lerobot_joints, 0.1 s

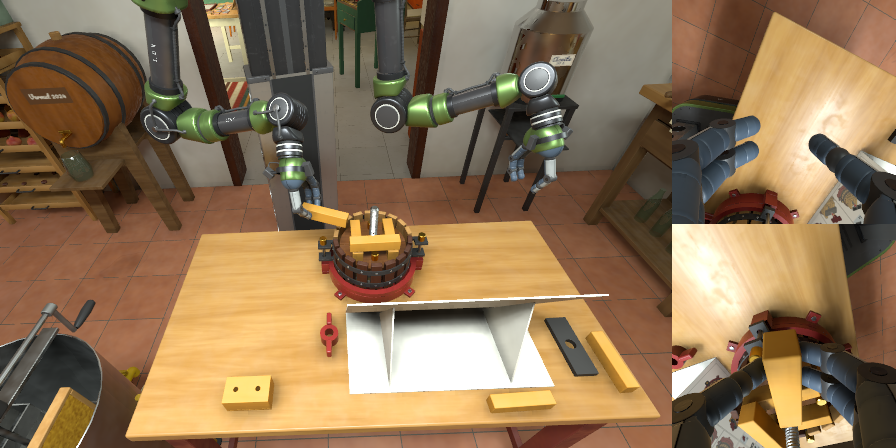R joints -57 -28 133 -39 -89 -91, 277 -42 183, 12 22 -97, -85 52 1, 20, tips 0 -19 144, 12 18 146, -12 18 146. L joints 50 -1 117 27 -85 140, 382 499 214, 0 1 -100, 100 8 0, 40, tips 0 29 146, 12 -27 147, -12 -28 147. Torso joints 716. Base. Camera 916 -142 730, -71 18 -68, 28 96 -3
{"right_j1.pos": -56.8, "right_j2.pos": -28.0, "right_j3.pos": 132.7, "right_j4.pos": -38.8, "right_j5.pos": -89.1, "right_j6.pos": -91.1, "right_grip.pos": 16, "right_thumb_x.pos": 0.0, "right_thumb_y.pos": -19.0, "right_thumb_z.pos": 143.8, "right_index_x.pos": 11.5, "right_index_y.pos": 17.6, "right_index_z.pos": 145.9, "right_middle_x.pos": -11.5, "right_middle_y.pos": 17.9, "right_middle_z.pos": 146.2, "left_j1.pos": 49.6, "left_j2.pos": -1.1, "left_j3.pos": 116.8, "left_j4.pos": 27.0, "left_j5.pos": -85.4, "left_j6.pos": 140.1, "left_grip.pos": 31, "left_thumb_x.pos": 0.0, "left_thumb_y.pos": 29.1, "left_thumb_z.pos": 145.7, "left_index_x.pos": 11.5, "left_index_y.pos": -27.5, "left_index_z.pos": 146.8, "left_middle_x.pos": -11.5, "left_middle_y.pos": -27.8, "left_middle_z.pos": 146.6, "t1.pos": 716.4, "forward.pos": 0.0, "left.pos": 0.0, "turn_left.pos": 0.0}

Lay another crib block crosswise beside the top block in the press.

{"right_j1.pos": -59.2, "right_j2.pos": -20.5, "right_j3.pos": 126.5, "right_j4.pos": -36.2, "right_j5.pos": -83.4, "right_j6.pos": -96.8, "right_grip.pos": 4, "right_thumb_x.pos": 0.0, "right_thumb_y.pos": 5.9, "right_thumb_z.pos": 132.8, "right_index_x.pos": 11.5, "right_index_y.pos": -2.1, "right_index_z.pos": 137.3, "right_middle_x.pos": -11.5, "right_middle_y.pos": -3.8, "right_middle_z.pos": 137.3, "left_j1.pos": 49.7, "left_j2.pos": -1.1, "left_j3.pos": 116.8, "left_j4.pos": 27.0, "left_j5.pos": -85.4, "left_j6.pos": 140.1, "left_grip.pos": 32, "left_thumb_x.pos": 0.0, "left_thumb_y.pos": 29.3, "left_thumb_z.pos": 145.7, "left_index_x.pos": 11.5, "left_index_y.pos": -27.8, "left_index_z.pos": 146.9, "left_middle_x.pos": -11.5, "left_middle_y.pos": -27.7, "left_middle_z.pos": 146.7, "t1.pos": 716.4, "forward.pos": 0.0, "left.pos": 0.0, "turn_left.pos": 0.0}
